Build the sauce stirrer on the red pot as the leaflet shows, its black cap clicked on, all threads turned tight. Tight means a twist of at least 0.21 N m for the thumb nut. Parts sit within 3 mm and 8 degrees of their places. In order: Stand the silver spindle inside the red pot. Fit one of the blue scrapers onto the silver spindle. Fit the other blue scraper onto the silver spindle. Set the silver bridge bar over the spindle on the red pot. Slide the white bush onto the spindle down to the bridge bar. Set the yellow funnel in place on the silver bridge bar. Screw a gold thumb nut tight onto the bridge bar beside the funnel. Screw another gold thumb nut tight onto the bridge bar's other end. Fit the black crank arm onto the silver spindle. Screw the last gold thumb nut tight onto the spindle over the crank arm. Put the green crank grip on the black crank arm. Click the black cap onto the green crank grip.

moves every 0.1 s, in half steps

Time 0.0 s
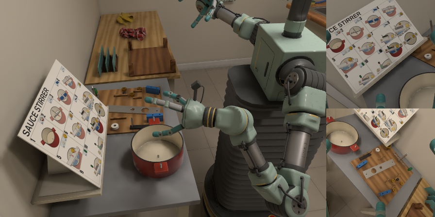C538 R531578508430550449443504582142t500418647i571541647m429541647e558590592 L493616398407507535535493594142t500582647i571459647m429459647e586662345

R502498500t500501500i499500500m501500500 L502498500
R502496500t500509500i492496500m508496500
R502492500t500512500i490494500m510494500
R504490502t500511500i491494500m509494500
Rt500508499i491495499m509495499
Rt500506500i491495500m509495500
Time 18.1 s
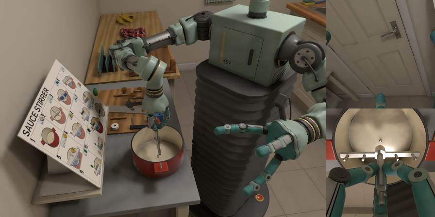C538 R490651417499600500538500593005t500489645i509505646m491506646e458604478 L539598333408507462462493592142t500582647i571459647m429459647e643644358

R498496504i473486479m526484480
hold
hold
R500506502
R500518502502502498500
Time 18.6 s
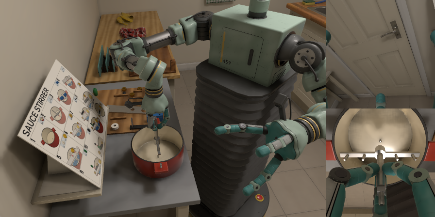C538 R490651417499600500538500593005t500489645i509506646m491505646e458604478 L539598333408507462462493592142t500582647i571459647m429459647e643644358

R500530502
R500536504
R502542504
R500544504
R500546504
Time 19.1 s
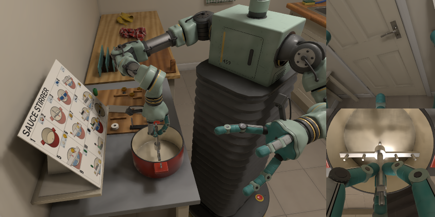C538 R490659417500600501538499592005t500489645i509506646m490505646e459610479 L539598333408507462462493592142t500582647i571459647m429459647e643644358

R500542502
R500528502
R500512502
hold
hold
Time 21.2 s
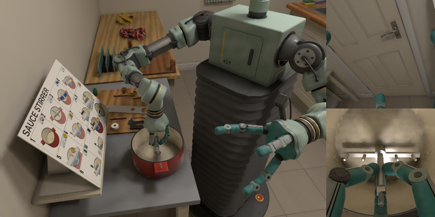C538 R490672417500600501539499592005t500490645i509506646m490505646e460616480 L540598333408507462462493592142t500582647i571459647m429459647e643644358

R500496502
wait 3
Rt500519488i473485478m527485479
hold
R500498504t500511494i484491490m516491490
Rt500501499i498499499m502499499
Rt500499500i501501500m499500500
Rt500498500i502502500m498501500
Rt500497500i503502500m497502500
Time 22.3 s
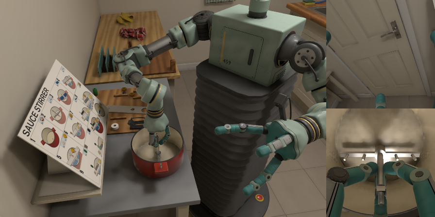C538 R490672417500600501539499592009t500487646i511506646m489506646e460616480 L540598333408507462462493592142t500582647i571459647m429459647e643644358

Rt500493500i507504500m493504500
Rt500492500m493504500
hold
Rt500497501i503501501
hold
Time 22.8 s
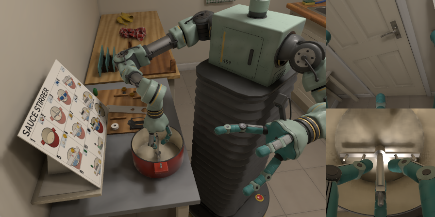C538 R490673417500600501539499592026t500478646i518510646m481511646e460616480 L539598333408507462462493592142t500582647i571459647m429459647e643644358

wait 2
R502482502
R502466502
R500442502
R500426502
R500414504
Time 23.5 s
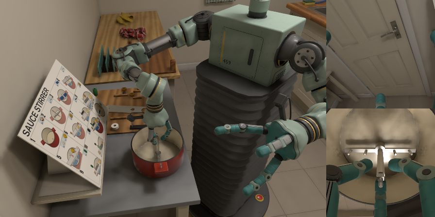C538 R490666417500600501539499592028t500478647i519511647m481511646e459611479 L539598333408507462462493592142t500582647i571459647m429459647e643644358

R500412504
R500424504
R500442502
R500466502
hold
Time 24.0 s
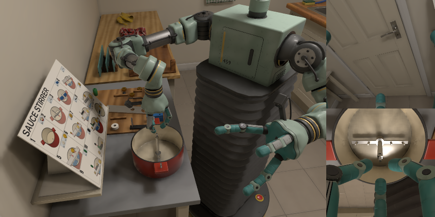C538 R490650417500600501539499592028t500478647i519511647m481511646e457601478 L539598333408507462462493592142t500582647i571459647m429459647e643644358

hold
hold
B499500501
B493499511
B482496526
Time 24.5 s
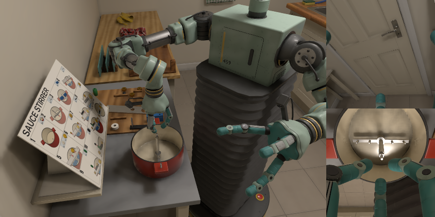C538 R491650415500600501537498593028t500478647i519511647m481511646e458601477 L543599333409508460460492591142t500582647i571459647m429459647e645644360

B475495536
R509492511 B477495533
B487498519
hold
hold
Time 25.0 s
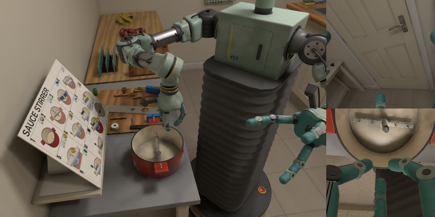C538 R503649417499600501530500595028t500478647i519511647m481511646e463601473 L561597339412506453453493588142t500582647i571459647m429459647e659644372

hold
hold
hold
hold
hold
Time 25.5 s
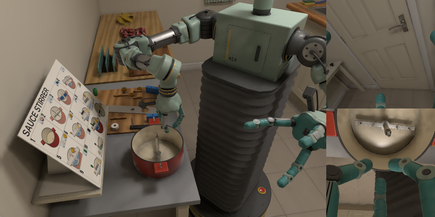C538 R502649416500600501530499595028t500478647i519511647m481511646e463601473 L559598338412507453453493588142t500582647i571459647m429459647e659644372

hold
hold
R498484502t500493500i507504500m493504501 L498498502
R501468508t500491500i508505500m492505501
R496456532498496500500m493504500
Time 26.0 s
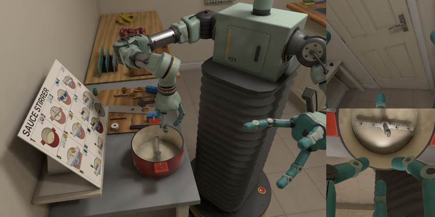C538 R501648415500600501530499595038t500473647i523513647m476514647e463599473 L558598337412507453453493588142t500582647i571459647m429459647e659644372

R490456561498492500500
R480462594498488500500
R473472614496484500500
R472488622496482498500
R474504620496482498500
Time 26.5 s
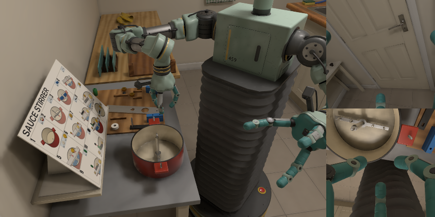C538 R496641437500600498520502598046t500469647i527515647m473516646e457595491 L559598337412507453453493588142t500582647i571459647m429459647e659644372

R477526614498482500500
R477542606498482500500
R478564598498482500500
R478580592498482500500
R478590590498482500500
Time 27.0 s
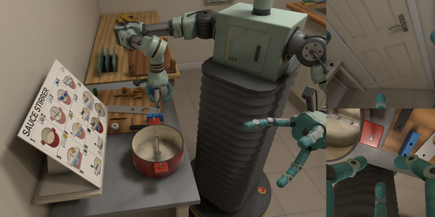C538 R491653458500600496506504600046t500469647i527515647m473516646e455600518 L559598337412507453453493588142t500582647i571459647m429459647e659644372

R478594588496482500500
R482594585496484500500
R485594579496484500500
R494584557496486500500
R500570532498488502500 L502498500
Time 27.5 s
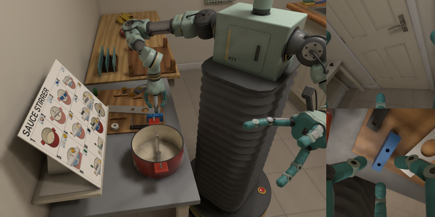C538 R488672474501600494495506600046t500469647i527515647m473516646e462605542 L559598338412507453453493588142t500582647i571459647m429459647e659644372

R503544512
hold
hold
R502498500498500500500
hold
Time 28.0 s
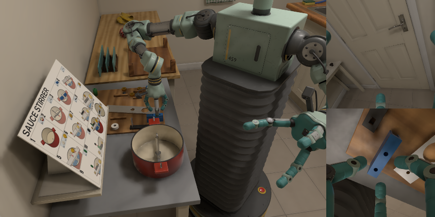C538 R488678475501600493492507599046t500469647i527515647m473516646e463607544 L558598337412507453453493588142t500582647i571459647m429459647e659644372

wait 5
R502498500
hold
hold
hold
R502498502
R504500504
R504502504502498500500
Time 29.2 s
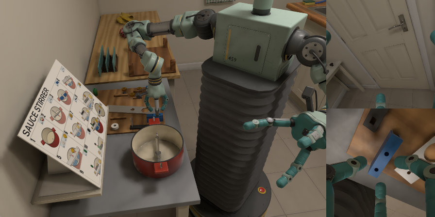C538 R488678475501600493492507599046t500469647i527515647m473516646e463607544 L558598337412507453453493588142t500582647i571459647m429459647e659644372

R504506504
R502508504
R502510504
R502510502
R502510502
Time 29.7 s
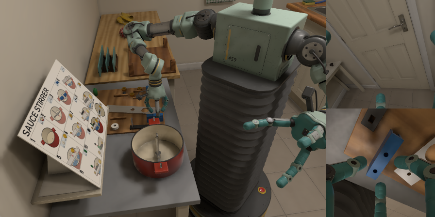C538 R488681475501600494491506599046t500469647i527515647m473516646e463608543 L558598337412507453453493588142t500582647i571459647m429459647e659644372

R502510502
R502510502
R502510500
R502510500
R502510502
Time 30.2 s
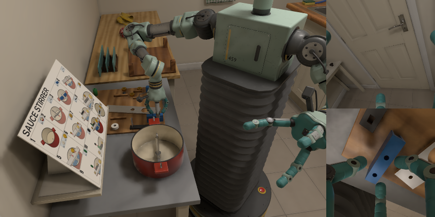C538 R488683475501600494491506599046t500469647i527515647m473516646e463609543 L558598337412507453453493588142t500582647i571459647m429459647e659644372

hold
R500502502
hold
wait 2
Rt500505500i495497500m504498500
hold
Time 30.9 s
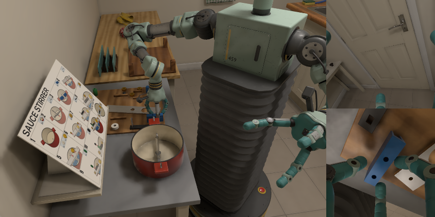C538 R488684475501600494491506599044t500470647i526515647m474515646e463610543 L558598337412507453453493588142t500582647i571459647m429459647e659644372

Rt500505500i495497500m504498500
Rt500505500i495497499m504498500
Rt500505500i495497500m504497500
Rt500505500i495497500m504497500
Rt500505500i496497500m504497500
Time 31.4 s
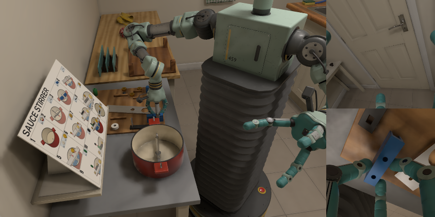C538 R488684475501600494491506599030t500477647i519511647m479512647e463610543 L558598337412507453453493588142t500582647i571459647m429459647e659644372

Rt500500499i500500499m504497500
Rt500499499m505497499
Rm505497499
Rm505497500
Rt500507498i493495497m506496497
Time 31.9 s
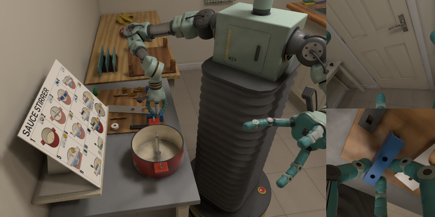C538 R488684475501600494491506599026t500476647i518511646m485510647e463610543 L558598337412507453453493588142t500582647i571459647m429459647e659644372

Rt500514494i485491492m513491492
Rt500519491i480488488m518488487
R502488500t500517492i484489490m517488488
R500470500i488489493m513488491
R496452498m510489492
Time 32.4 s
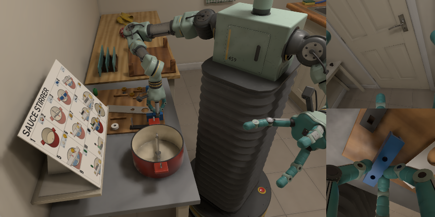C538 R488682475501600494491506599013t500479646i507509642m494509642e463609543 L558598337412507453453493588142t500582647i571459647m429459647e659644372

R494444498t500517492
R491442493500504500500
R491444489500508500500
R491444481500516500500
R494446472502526500500
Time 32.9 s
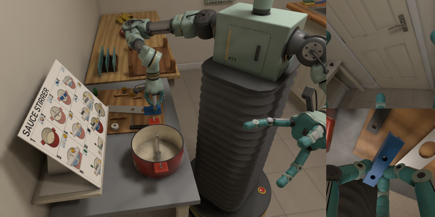C538 R486670473500600494497506600013t500479646i506509642m494509643e462605542 L558598337412507453453493588142t500582647i571459647m429459647e659644372

R496448466502536500500
R500450462502542500500
R502450462502546500500
R504450462502546500500
R506450464502546500500
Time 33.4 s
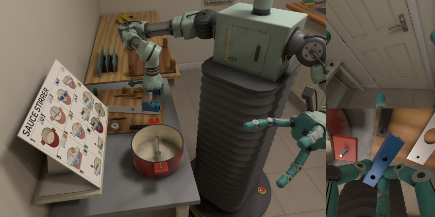C538 R486660465499600495526505596013t500479646i506509642m494509643e458604532 L558598337412507453453493588142t500582647i571459647m429459647e659644372

R508450465500546500500
R510450467500548500500
R512450469500548500500
R512450471502546500500
R512450471502546500500
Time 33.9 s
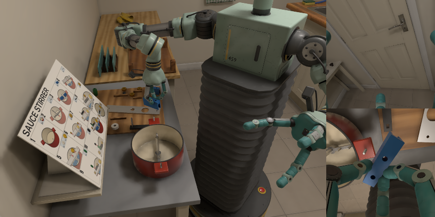C538 R488648457498600497561504579013t500479646i506509642m494509643e456602521 L559598337412507453453493588142t500582647i571459647m429459647e659644372

R512454471502546500500i491489492
R514460469500546500500
R512466465500546502500
R509472459500546502500
R507478455500546502500
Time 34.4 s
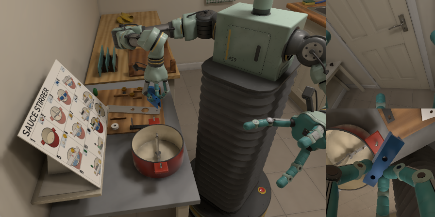C538 R490641449496600498585504553013t500479646i506509642m494509643e455599508 L559598337412507453453493588142t500582647i571459647m429459647e659644372

R507484451500546500500e502492442
R507492449498546502500e502490446
R507498447498546502500e508492439
R507504447498546502500e508496443
R506508445498546502500e512498439
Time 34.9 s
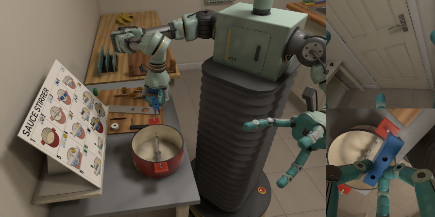C538 R491640437495600500598505520013t500479646i506509642m494509643e456598495 L559598337412507453453493588142t500582647i571459647m429459647e659644372

R507516447498544502500e511502447
R507524451498540502500e511506453
R505534462498532502500e510514465
R504546470498526502500
R503560480498518500500
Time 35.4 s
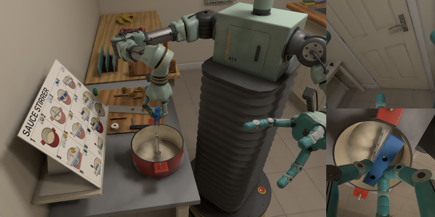C538 R492646428493600500600507495013t500479646i506509642m494509643e458600486 L559598337412507453453493588142t500582647i571459647m429459647e659644372

R501572488500512500500
R502582494500508500500
R502588498e510552503
R502584502e508542505
R500568504
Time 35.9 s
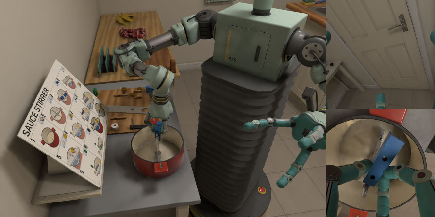C538 R492664426493600501599507489013t500479646i506509642m494509643e461611485 L559598337412507453453493588142t500582647i571459647m429459647e659644372

R500546504
R500522504
hold
Rt500517493i491488492m509488493
R500498502
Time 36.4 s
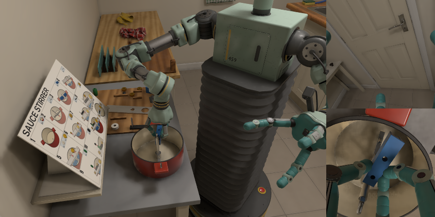C538 R492671426493600501599507489013t500478646i506509642m494509643e461614486 L559598337412507453453493588142t500582647i571459647m429459647e659644372

hold
Rt500517492i491490493m510489492
hold
R500498504
hold
hold
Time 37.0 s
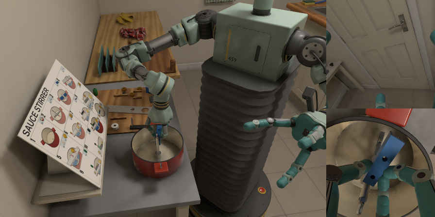C538 R492671426493600501599507489013t500478646i506509642m494509643e461614486 L559598337412507453453493588142t500582647i571459647m429459647e659644372

R496500506500486502500
R493502509502472504500
R491506511502464506500
R493512511502468506500
R495524508502478504500
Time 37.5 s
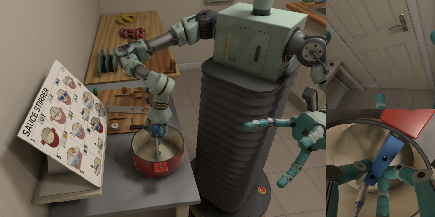C538 R491673427490599501599510509013t500478646i506509642m494509643e460612487 L559598337412507453453493588142t500582647i571459647m429459647e659644372

R498532506
R500526502
R500514502
R500502502
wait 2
R502500502
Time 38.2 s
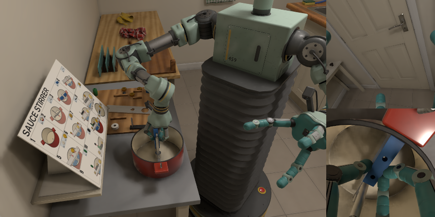C538 R490677428489599501599510511013t500478646i506509642m494509643e461615488 L559598337412507453453493588142t500582647i571459647m429459647e659644372

R502504500
R502508500
R500510502
R500510502
R500510502
